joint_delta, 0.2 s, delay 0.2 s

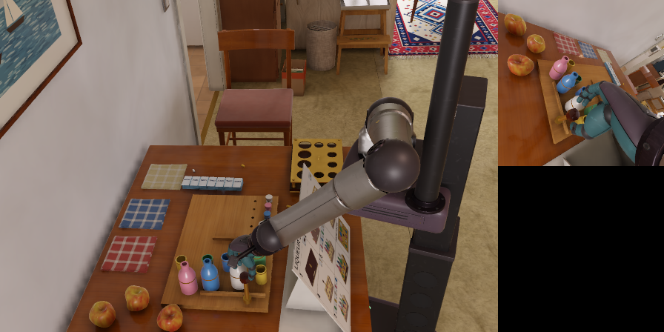R joints -99 71 -46 108 22 21 83, 356 298 154, 0 0 -100, 88 -47 0, 44, tips 15 17 125, 23 76 125, 7 76 125, -10 40 66, -22 39 60. Torso joints 837. Base. Camera -72 1106 1200, 34 -72 -61, -92 -38 -7

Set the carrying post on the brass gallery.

R503500502502500495498499t500500500i500500500m500500500r499500500l500500500 B500500500
